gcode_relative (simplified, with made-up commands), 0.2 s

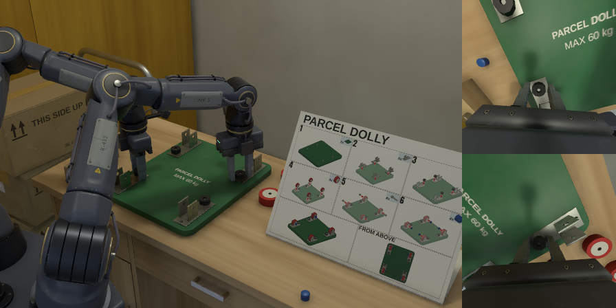R 579 -205 793, 0 0 -100, 87 -49 0, 36. L 439 20 792, 0 0 -100, -43 -90 0, 36. Base. Camera -411 -912 1550, 70 52 -50, 59 -81 -2

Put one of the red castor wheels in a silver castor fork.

T1 G91 G1 X-0.2 Y0.3 Z7.4
T2 G91 G1 X-0.1 Y0.3 Z6.3
